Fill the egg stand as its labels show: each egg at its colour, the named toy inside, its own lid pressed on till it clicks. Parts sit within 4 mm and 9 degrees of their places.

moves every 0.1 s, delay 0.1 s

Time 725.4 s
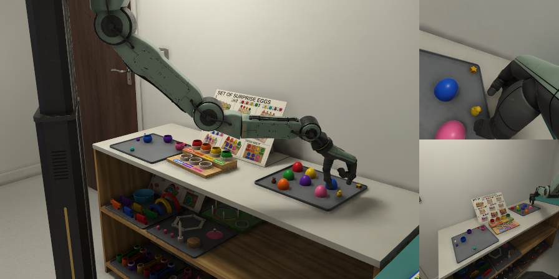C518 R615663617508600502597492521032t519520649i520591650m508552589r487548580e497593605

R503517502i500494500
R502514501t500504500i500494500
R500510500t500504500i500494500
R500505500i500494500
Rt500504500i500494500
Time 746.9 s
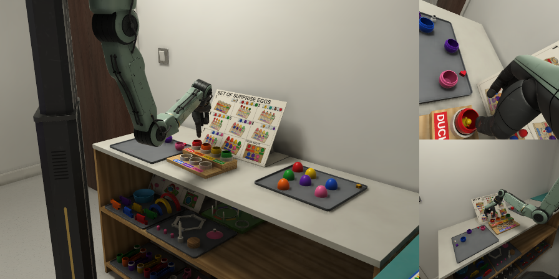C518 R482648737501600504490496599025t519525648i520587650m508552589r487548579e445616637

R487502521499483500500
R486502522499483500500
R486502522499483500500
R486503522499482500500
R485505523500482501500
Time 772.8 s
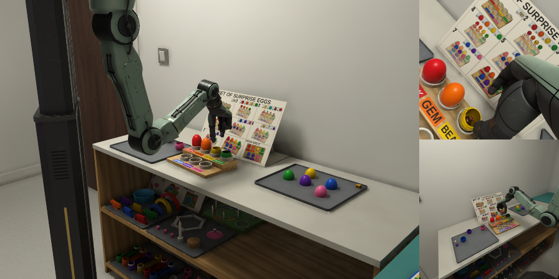C518 R511646703500600500548500587038t519517649i520596650m508552589r487548580e442620620

R550509466499503499500
R551509468499503499500
R552509470500503500500
R554508472500503500500
R555508475499504499500
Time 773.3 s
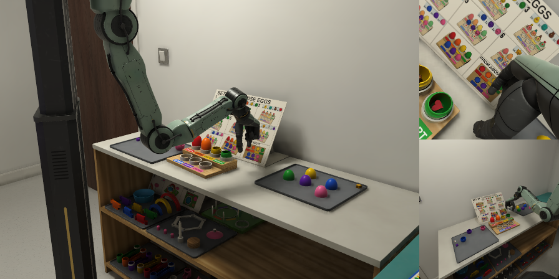C518 R539651685499600501553500585038t519517649i520596650m508553589r487548580e456617620

R555508477499504499500
R556507478500503499500
R557507480500503499500
R554507482500503499500
R549506484
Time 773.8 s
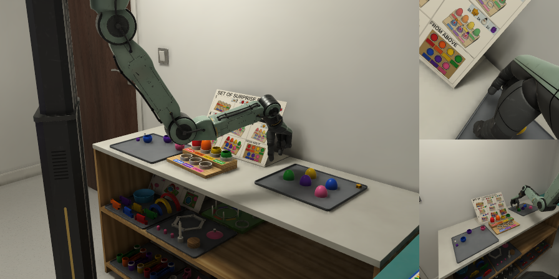C518 R571656672499600500558500581038t519517649i520596650m508553589r487548580e478606620

R543506487500502498500
R537506489499502498500
R533506490499502499500
R530507492
R525510494500501499500
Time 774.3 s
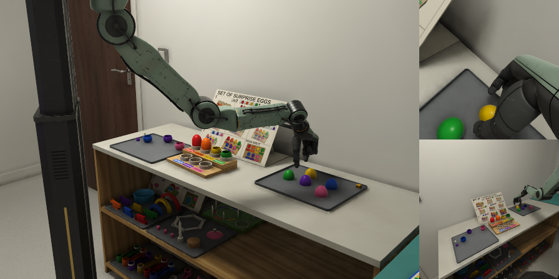C518 R593659665499600500561501579038t519517649i520596650m508553589r487548580e497591620

R516509496
R506504499
hold
hold
hold
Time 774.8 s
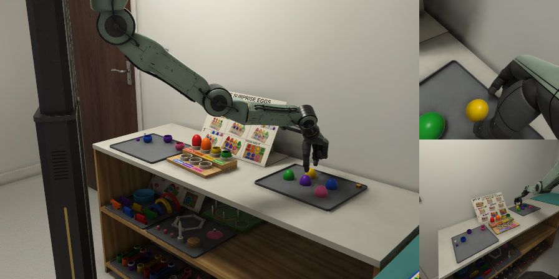C518 R599662663500600500561500579038t519517649i520596650m508553589r487548580e502585620

R501511502t500503500i500496500
R502520503t500505500i500495500
R501516502i500495500
R500509500t500504500i500495500
R500504500t500504500i500494500
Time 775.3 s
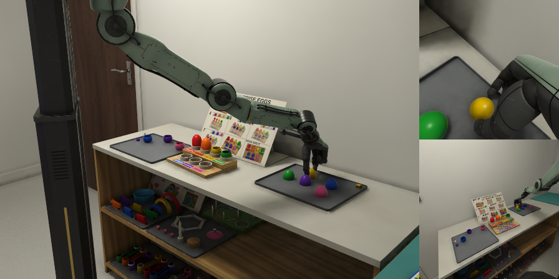C518 R599669664500600500561500579031t519521649i520591650m508553589r487548580e506579621

Rt500504500i500494500
R500500500t500504500i500494500
Rt500504500i500494500
Rt500504500i500494500
Ri501496499
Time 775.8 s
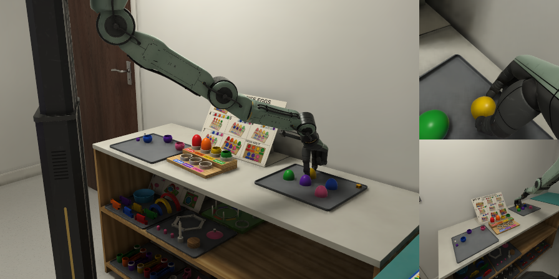C518 R599669664500600500561500579023t519526649i520583651m508552589r487548580e507579621

Rt501510498i501490497m500500497r500500497
Rt502517496i503484495m500500496r500500496
R500499500t502518496i502483496
R498493502t502519496i503483496m500500496r500500496
R496486503i502483496m500500496
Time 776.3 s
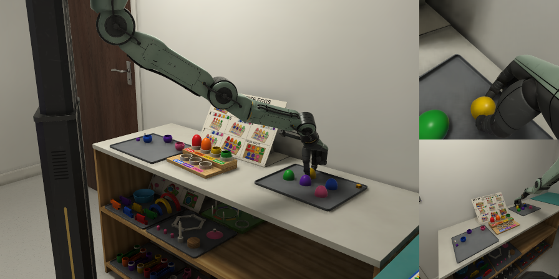C518 R599669664500600500561500579020t519528649i520581650m508553585r487548576e505581621

R493483503m500500496r500500497
R487485505m500500496r500501497
R481488508
R479488509m500500496r500501497
R479488509
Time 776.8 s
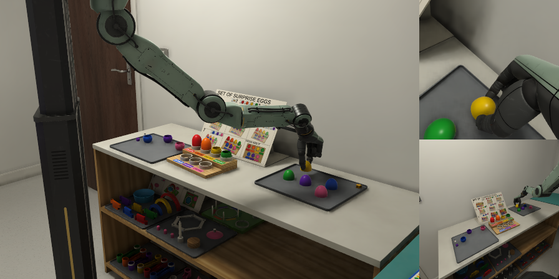C518 R592661667500600500561500579020t519528649i520581650m508553579r487549571e493595621

R473489512m500501497r500501497
R465491515
R459493518
R452493521r500501499
R445493525
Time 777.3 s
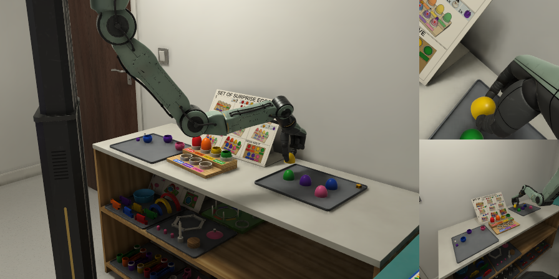C518 R574655675501600500561500579020t519528649i520581650m508554576r487550568e475608622

R441493526
R441492526
R441492526
R441492526
R441493526
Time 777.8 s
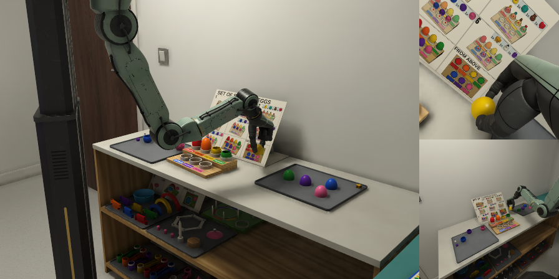C518 R541650689501600500561500579020t519528649i520581650m508554576r487551567e452618622

R441493527
R442494526
R445495524
R457500519
R470505514
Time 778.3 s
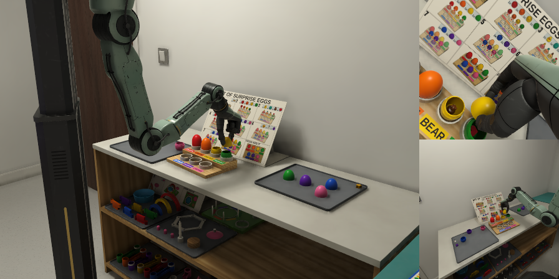C518 R510647703501600500561500579020t519528649i520581650m508554576r487551567e438621619

R484505508
hold
R500500500
hold
hold
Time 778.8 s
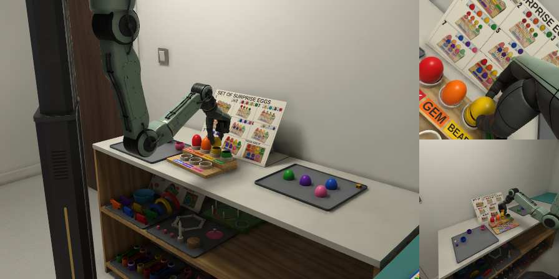C518 R504648705500600500561500579021t519528649i520581650m508554576r487551567e436622619

R500504500
R499509499
R499511498
R500509499
R500510500
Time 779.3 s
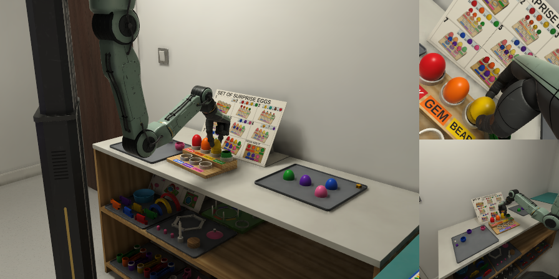C518 R504652705500600500561500579021t519528649i520581650m508554576r487551567e435622617

R500512500
R500513499
R500517499
R500517499
R499516499
